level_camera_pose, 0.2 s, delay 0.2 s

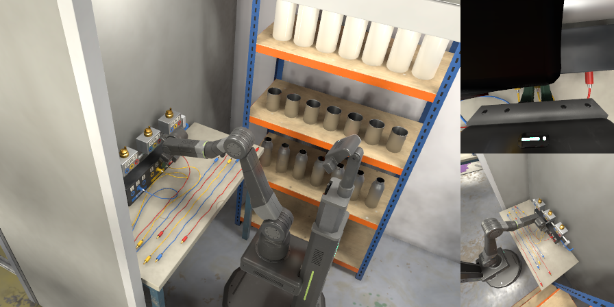R -262 1389 1495, -33 92 18, 47 0 88, 12. Base. Camera 2256, 3 66 75, 100 -4 0
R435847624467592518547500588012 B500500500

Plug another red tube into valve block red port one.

R435847624467593518547500588024 B499500500
